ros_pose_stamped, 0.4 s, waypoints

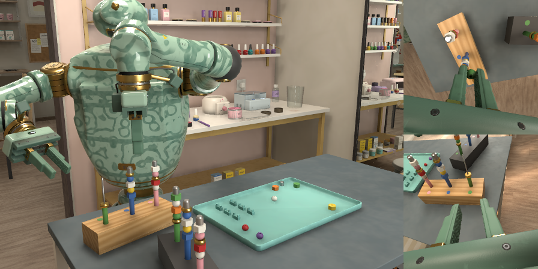R 602 -19 142, 39 77 -50, 89 -45 1, 30. L 618 168 201, -2 0 -100, 98 22 -2, 13. Base. Camera 1378 374 410, -97 -9 -23, -9 100 -1
right_pose: {position: {x: 0.6021, y: -0.0194, z: 0.1421}, orientation: {x: -0.735, y: -0.456, z: -0.429, w: 0.260}}
right_gripper: {position: 0.0297}
left_pose: {position: {x: 0.6184, y: 0.1676, z: 0.2011}, orientation: {x: -0.624, y: -0.781, z: 0.005, w: 0.008}}
left_gripper: {position: 0.0131}
base: {forward: 0.0000, left: 0.0000, turn_left: 0.000}

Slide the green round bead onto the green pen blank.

right_pose: {position: {x: 0.6020, y: -0.0194, z: 0.1421}, orientation: {x: -0.737, y: -0.455, z: -0.427, w: 0.261}}
left_pose: {position: {x: 0.6617, y: 0.1055, z: 0.1941}, orientation: {x: -0.627, y: -0.779, z: 0.006, w: 0.002}}
left_gripper: {position: 0.0000}
base: {forward: -0.0003, left: 0.0004, turn_left: -0.001}
